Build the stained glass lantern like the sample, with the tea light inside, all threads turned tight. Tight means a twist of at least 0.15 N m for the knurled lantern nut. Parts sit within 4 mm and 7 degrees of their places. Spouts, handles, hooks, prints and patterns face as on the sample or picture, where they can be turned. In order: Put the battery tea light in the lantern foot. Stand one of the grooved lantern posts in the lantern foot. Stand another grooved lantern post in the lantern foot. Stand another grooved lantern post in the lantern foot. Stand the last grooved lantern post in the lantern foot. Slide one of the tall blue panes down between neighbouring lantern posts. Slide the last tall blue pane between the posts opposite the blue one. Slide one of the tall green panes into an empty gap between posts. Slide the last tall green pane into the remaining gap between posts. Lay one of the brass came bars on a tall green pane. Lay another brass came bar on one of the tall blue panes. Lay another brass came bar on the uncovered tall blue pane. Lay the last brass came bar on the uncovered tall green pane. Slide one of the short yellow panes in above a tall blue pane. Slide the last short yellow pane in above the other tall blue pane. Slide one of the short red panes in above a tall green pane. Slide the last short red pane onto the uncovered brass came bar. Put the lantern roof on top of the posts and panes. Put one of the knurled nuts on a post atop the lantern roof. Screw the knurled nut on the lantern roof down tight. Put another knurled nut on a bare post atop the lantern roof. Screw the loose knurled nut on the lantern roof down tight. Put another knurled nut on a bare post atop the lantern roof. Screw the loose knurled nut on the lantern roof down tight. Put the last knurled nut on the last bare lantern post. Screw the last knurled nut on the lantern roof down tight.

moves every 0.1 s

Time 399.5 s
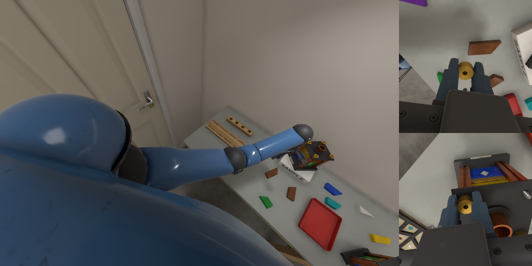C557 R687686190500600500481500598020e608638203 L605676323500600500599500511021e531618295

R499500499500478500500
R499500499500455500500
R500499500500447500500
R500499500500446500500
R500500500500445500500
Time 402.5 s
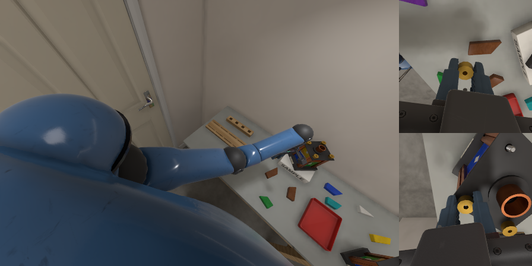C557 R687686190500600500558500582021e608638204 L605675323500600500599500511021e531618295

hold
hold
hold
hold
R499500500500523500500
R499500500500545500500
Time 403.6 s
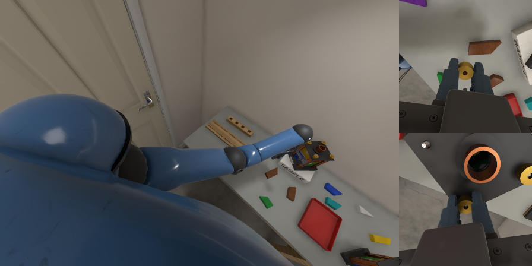C557 R686686189500600500596500472020e608638203 L605676323500600500599500511021e530618295

R499500499500553500500
R499500499500553500500
R499500499500553500500
R499500499500553500500
R499500499500552500500
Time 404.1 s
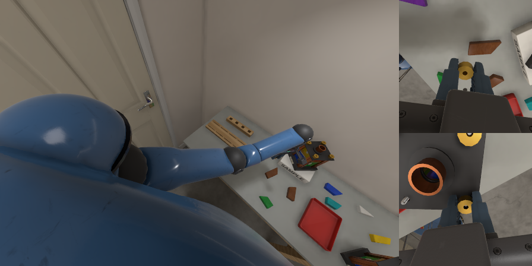C557 R686686190500600500528500404020e609638203 L605676323500600500599500511021e530618295

R499500499500552500500
R499500499500553500500
R499500499500553500500
R499500499500553500500
R499500499500553500500
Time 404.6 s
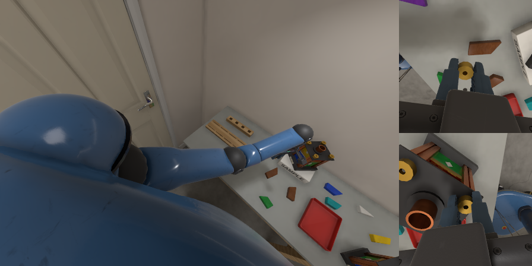C557 R686686190500600500434500425020e609638203 L605676323500600500599500511021e531618295

R499500499500553500500
R499500499500552500500
R499500499500552500500
R499500499500553500500
R499500499499553500500
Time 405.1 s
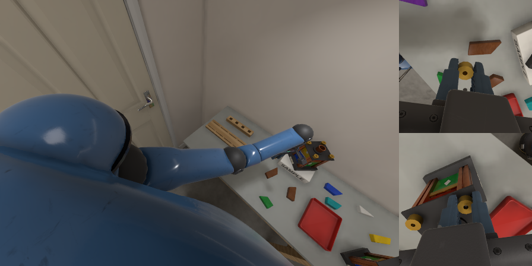C557 R686686190500600500401500516020e608638203 L605676323500600500599500511021e531618295

R499500499499553500500
R499500499500553500500
R499500499500553500500
R499500499500553500500
R499500499500552500500
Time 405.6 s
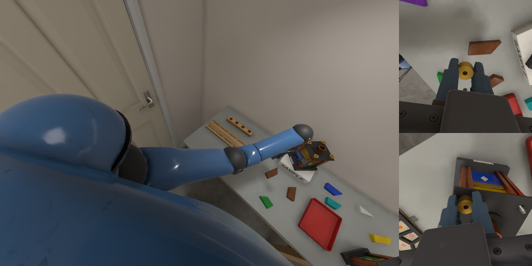C557 R686686189500600500461500592020e608638203 L605676323500600500599500511021e531618295

R499500499500549500511
R499500499500530500500
R499500499500506500500
R499500499500478500500
R499500499500456500500
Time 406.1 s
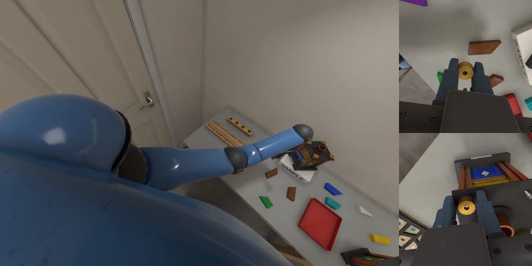C557 R686686189500600500472500596031e608638203 L605675323500600500599500511021e531618295

R500500500500446500500
R500500500500445500500
R500499501500445500500
R500499500500445500500
R500499500500446500500
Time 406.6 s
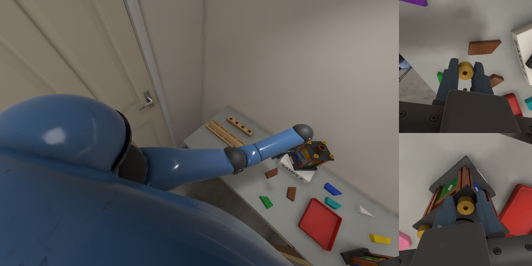C557 R686686189500600500403500524031e608638203 L605675323500600500599500511021e531618295

R500500500500446500500
R500500500500445500500
R500500500500445500500
R499499500500445500500
R499499500500445500500
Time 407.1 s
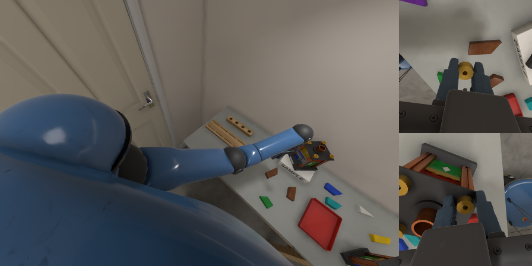C557 R686686190500600500431500428031e608638204 L605675323500600500599500511021e531618295

R500500500500446500500
R500500500500446500500
R500499500500445500500
R500500500500445500500
R500500500500445500500
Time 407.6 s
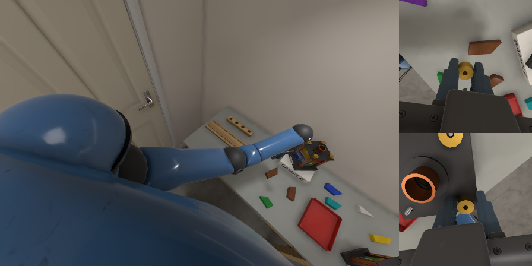C557 R687686190500600500528500404031e608638204 L605675323500600500599500511021e531618295

R499499500500445500500
R499499500500446500500
R500500500500446500500
R500500499500445500500
R500500499500445500500
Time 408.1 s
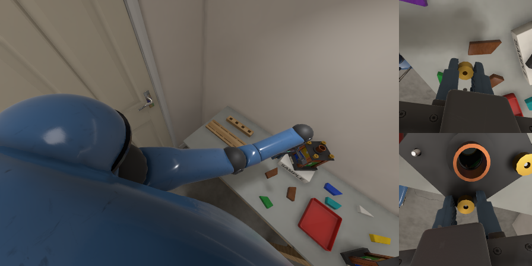C557 R686686189500600500597500476031e608638203 L605675323500600500599500511021e531618295

R499500500500445500500
R499499500500446500500
R500499500500446500500
R500499500500448500469
R500500500500465500500
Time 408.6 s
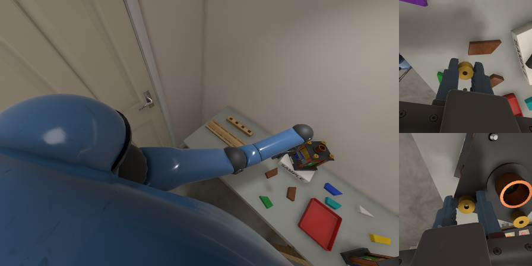C557 R686686189500600500574500567031e609638203 L605675323500600500599500511021e531618295

R500500500500484499500
hold
R499500500500499500500
hold
hold
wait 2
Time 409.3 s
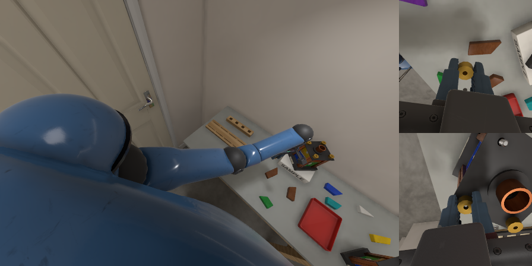C557 R687686190501600500568500573020e608638204 L605675323500600500599500511021e531618295

R499499500500522501500
R499500500500543501500
R499500500500550500500
R499500500500550500500
R499500500500550500500
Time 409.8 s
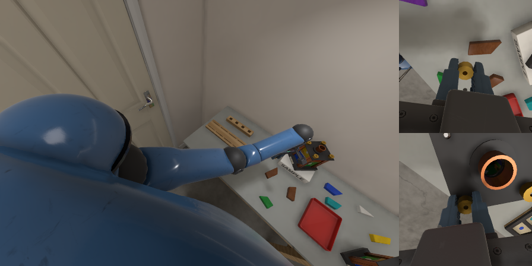C557 R686686190500600500600500502020e608638204 L605675323500600500599500511021e531618295

R499500500500551500500
R499500500500551500500
R499500499500550500500
R499500499500550500500
R499500500500551500500
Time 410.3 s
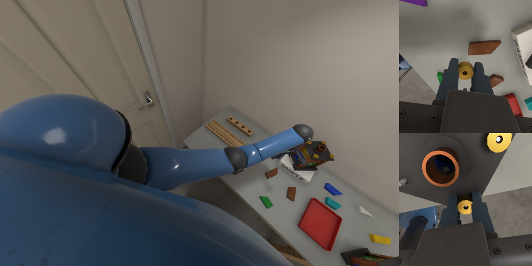C557 R686686189500600500558500419020e608638203 L605676323500600500599500511021e531618295

R499500500500551500500
R499500500500550500500
R499500499500550500500
R499500499500551500500
R499500499500551500500
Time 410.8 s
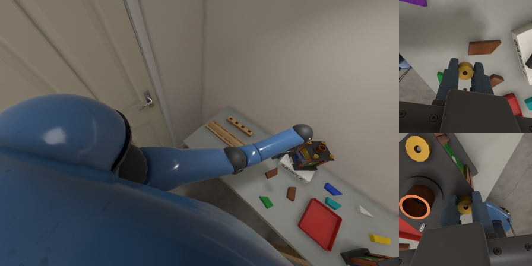C557 R686686189500600500466500406020e608638203 L605676323500600500599500511021e531618295

R499500499500550500500
R499500499500550500500
R499500499500551500500
R499500499500551500500
R499500499500551500500
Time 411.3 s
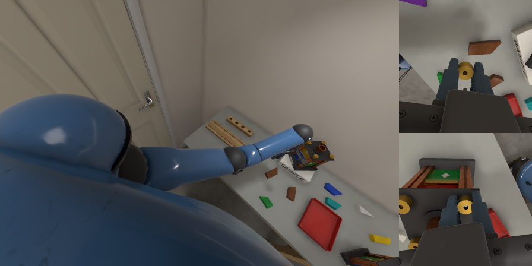C557 R686687190500600500403500474020e608638203 L605676323500600500599500511021e530618295

R499500499500551500500
R499500499500551500500
R499500499500551500500
R499500499500548500500
R499500499500531500500
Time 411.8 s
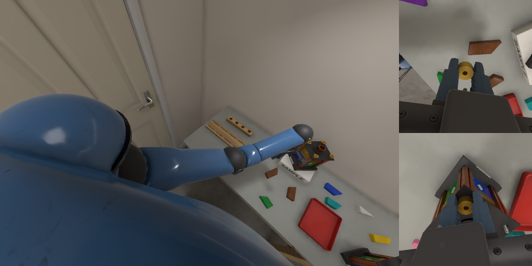C557 R686687190500600500419500558022e608638203 L605675323500600500599500511021e531618295

R499500500500513500500
hold
R500500500
R500500500500501500510
hold
hold
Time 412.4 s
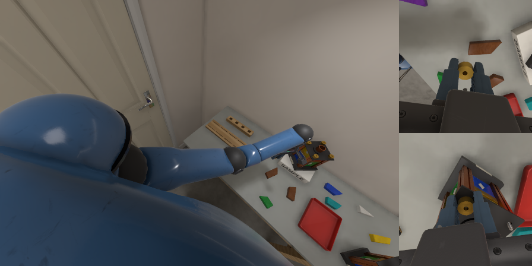C557 R686687190500600500422500562031e608638203 L605675323500600500599500511021e531618295

hold
hold
hold
R499487500
R499475500
R500471500
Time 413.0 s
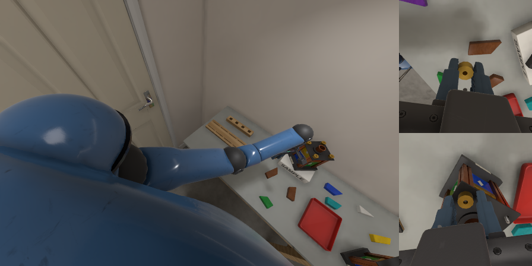C557 R686681190500600500422500563032e609638203 L605675323500600500599500511021e531618295

R500473500
R500483500
hold
hold
hold
hold
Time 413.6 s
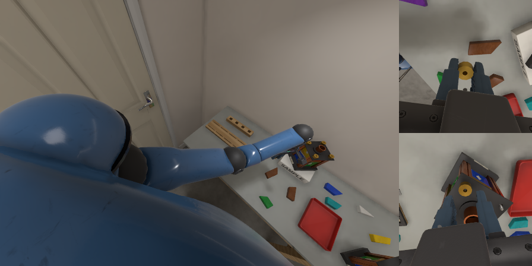C557 R686674190500600500422500563032e610636203 L605675323500600500599500511021e531618295

B500498498
B500493492
B500485482
B499477472
B499470464
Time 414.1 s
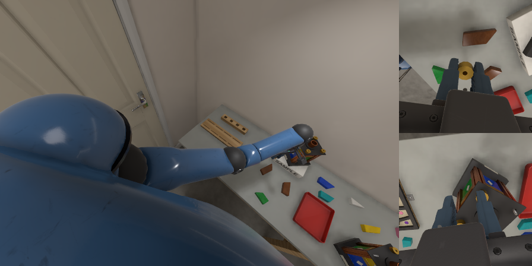C557 R687673189501600500422501563032e612636202 L606675322500600499599500511021e532618294

B499464457
B499460451
B498457447
B497454445
B497453443
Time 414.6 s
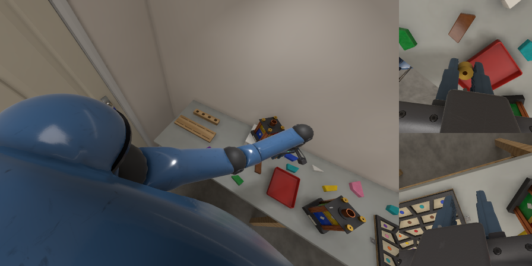C557 R686674189500600500422500563032e610636202 L605676323499600500599501511021e530618295

B498453443
B498455445
B498458449
B498462453
B499467459
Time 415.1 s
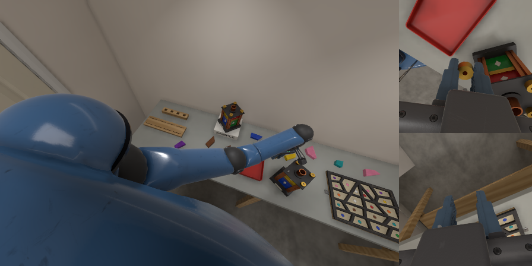C557 R686675190500600501422499563032e609636203 L605676323499600500599501511021e529618296

B499474467
B500481476
B500488485
hold
hold
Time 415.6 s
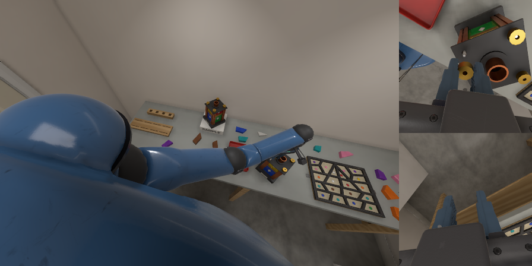C557 R686675190500600501422499563032e609636204 L605676323499600500599501511021e530618296

hold
hold
hold
hold
L502500498500499500500
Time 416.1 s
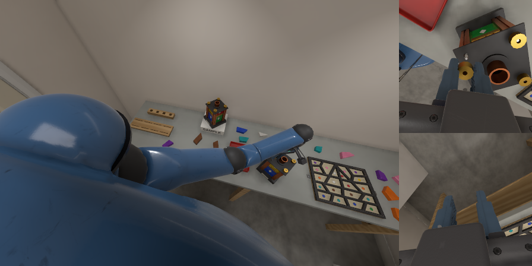C557 R686674190500600500422500563032e610636203 L605675323500600500599500511021e531618295

L502499498500498500500
L500499499
hold
hold
hold
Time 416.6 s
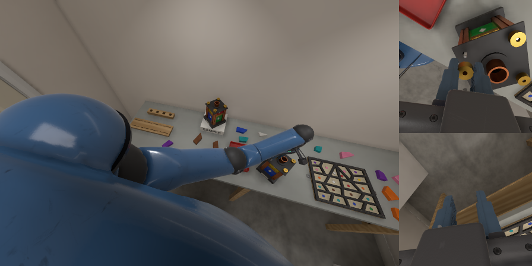C557 R686674190500600500422500563032e611636203 L606675322500600500599500513021e531618295

hold
hold
hold
L499500500
hold
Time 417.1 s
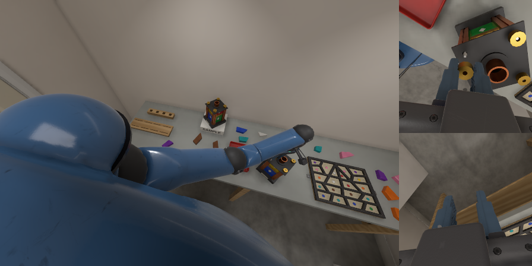C557 R686674190500600500422500563032e610636203 L606676323500600500599500513021e531618295

hold
hold
L499505500
L499510501
L499513502
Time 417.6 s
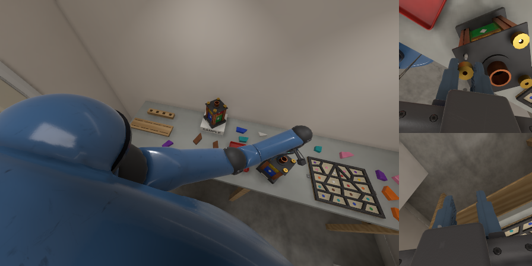C557 R686674190500600500422500563032e610636203 L605678323499600500599501513021e531618295

L499512502
L499509501
L500506500
L500506500
L500506500
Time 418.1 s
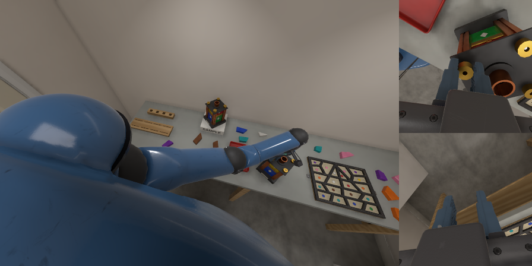C557 R686674190500600500422500563032e610636203 L605683323500600500599500513021e531618295

L499508500
L499506500
L499503500
hold
hold
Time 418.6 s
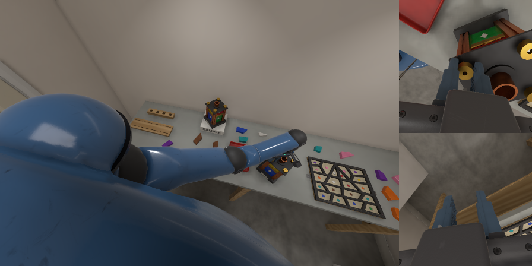C557 R686674190500600500422500563032e611636203 L606685323500600500599500513021e531618296

hold
L499502500500523500500
L499502500500546500500
L499502500500554500500
L499502500500555500500
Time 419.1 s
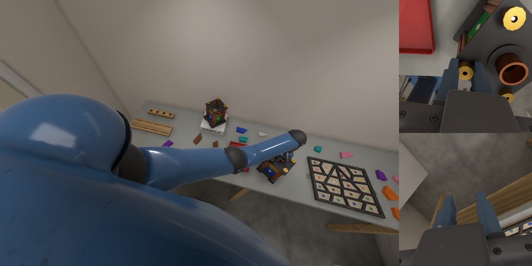C557 R686674190500600500422500563032e610636203 L606685323500600500587500450021e531618296

L499502500500555500500
L499502500500556500500
L499502500500556500500
L499502501500555500500
L499502501500555500500
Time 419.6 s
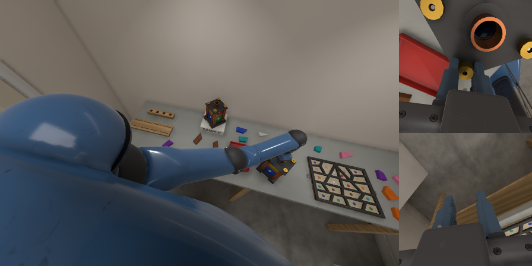C557 R686674190500600500422500563032e610636203 L606685323500600500500500400021e531618296

L499502501500555500500
L499502501500555500500
L499502501500556500500
L499502501500556500500
L499503501500555500500
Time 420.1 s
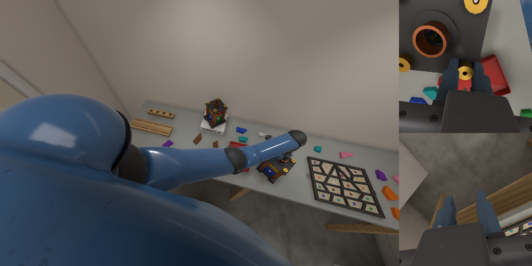C557 R686674190500600500422500563032e610636203 L606685323500600500413500450021e531618296

L499503501500555500500
L499503501500556500500
L499503501500556500500
L499503501500555500500
L499503501500555500500
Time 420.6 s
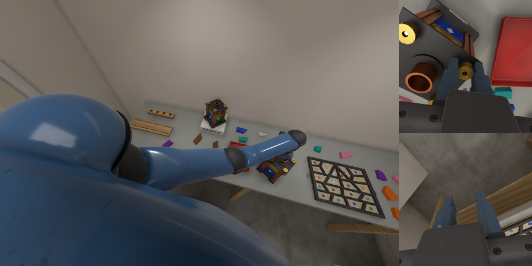C557 R686674190500600500422500563032e611636203 L606685323500600500413500550021e531618296

L499503501500552500510
L499503501500532500500
L499503501500507500500
L499503501500478500500
L500501501500456500500
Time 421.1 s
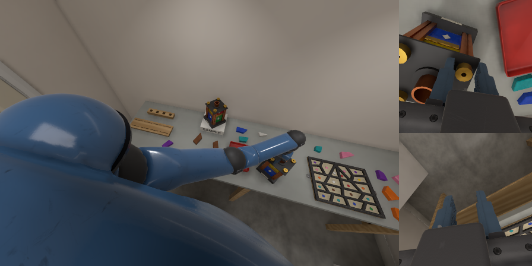C557 R686674190500600500422500563032e610636203 L605686323500600500421500561031e530619295

L500499500500447500500
L500499499500446500500
L500499499500446500500
L500499500500445500500
L500500500500445500500
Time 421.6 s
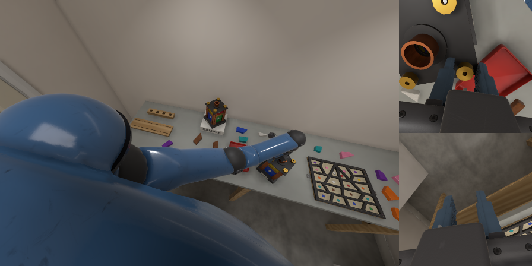C557 R686674190500600500422500563032e610636203 L605686323500600500407500463031e531618295

L499500500500445500500
L499500500500446500500
L500499500500445500500
L500499500500445500500
L500500500500445500500
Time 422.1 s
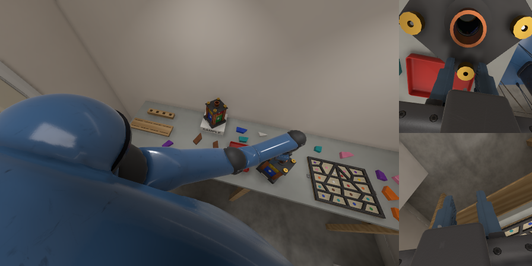C557 R686674190500600500422500563032e610636203 L605686323500600501485501401031e531618295

L500500500500445500500
L500500500500446500500
L499500500499446500500
L499499500500445500500
L500499500500445500500
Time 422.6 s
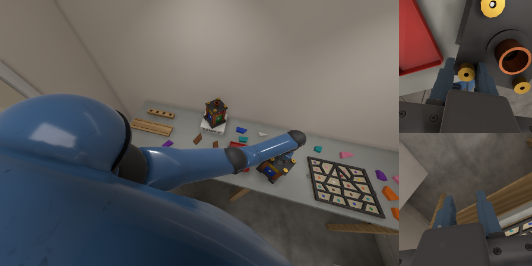C557 R686674190500600500422500563032e610636203 L605686323500600500578501438031e531618295

L500500499500446500500
L500500500500446500500
L500499500500445500500
L500499500500445500500
L500500500500445500500
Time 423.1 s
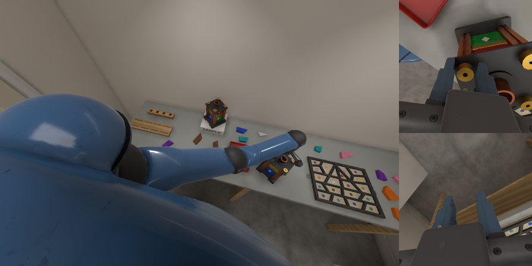C557 R686674190500600500422500563032e610636203 L605686323499600500593501537031e531618295

L500500500500445500500
L499500500500445500500
L499500500500446500500
L500500500500449500469
L500499500500465500500
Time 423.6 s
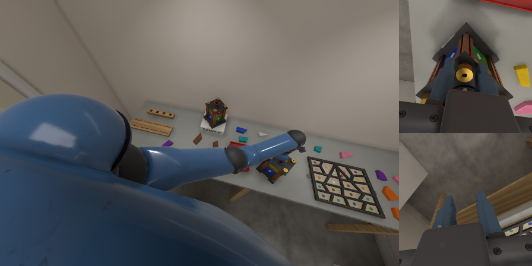C557 R686674190500600500422500563032e610636203 L605686323500600499521501598031e531618296

L500499500501484500500
L500500500501495500500
L500500500500499500500
hold
hold
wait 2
